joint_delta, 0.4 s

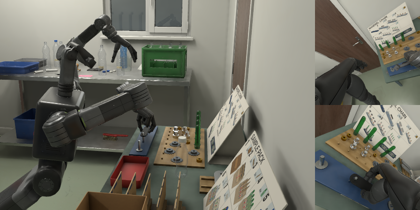R joints 120 -9 -95 95 -100 99 -61, 417 127 911, -4 -2 -100, 95 -30 -3, 26, tips 16 26 124, 23 66 125, 6 67 125, -10 43 56, -22 41 51. L joints 29 127 32 101 126 -91 28, 321 339 1230, 0 0 -100, -100 0 0, 96, tips 15 12 123, 21 -106 124, 4 -106 125, -13 -107 122, -28 -104 102. Torso joints 176. Base. Camera 275 -1404 1475, 13 95 -27, 99 -13 1

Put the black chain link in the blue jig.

R490498489504492493509485t502514497i499494499m500494498r500500500l500500500 L500500500501500501500500 B500500500
